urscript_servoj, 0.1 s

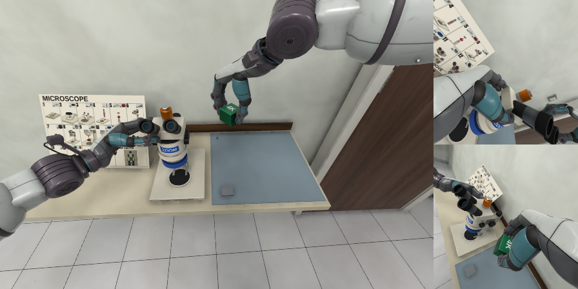R joints 149 47 -113 119 85 -50 40, 673 -67 1067, -2 0 -100, 80 60 -1, 43, tips 22 25 153, 33 88 155, 9 89 154. L joints 59 69 -47 120 40 -1 122, 684 166 997, 16 -99 0, -98 -16 13, 74, tips 18 -20 156, 33 -111 157, 9 -118 154. Torso joints 398. Base. Head -3 43. Camera 231 -4 1354, 73 -4 -68, -5 -100 0
servoj([2.6030, 0.8266, -1.9712, 2.0801, 1.4762, -0.8640, 0.6949]) # right
rq_move(163) # right
set_thumb([0.022, 0.025, 0.153]) # right
set_index([0.033, 0.088, 0.155]) # right
set_middle([0.009, 0.089, 0.154]) # right
servoj([1.0289, 1.2052, -0.8180, 2.1005, 0.6918, -0.0113, 2.1362]) # left
rq_move(96) # left
set_thumb([0.018, -0.020, 0.156]) # left
set_index([0.033, -0.111, 0.157]) # left
set_middle([0.009, -0.118, 0.154]) # left
set_torso([0.398])
set_base([0.000, 0.000, 0.0000])
set_head([-0.0534, 0.7456])

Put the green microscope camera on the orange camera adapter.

servoj([2.5934, 0.7953, -1.9083, 1.9927, 1.6777, -0.8582, 0.4141]) # right
rq_move(195) # right
set_thumb([0.023, 0.038, 0.151]) # right
set_index([0.033, 0.081, 0.153]) # right
set_middle([0.009, 0.083, 0.152]) # right
servoj([1.0107, 1.1971, -0.7977, 2.0996, 0.6877, -0.0206, 2.1339]) # left
rq_move(127) # left
set_thumb([0.020, -0.036, 0.155]) # left
set_index([0.032, -0.100, 0.158]) # left
set_torso([0.399])
set_head([-0.0505, 0.7470])
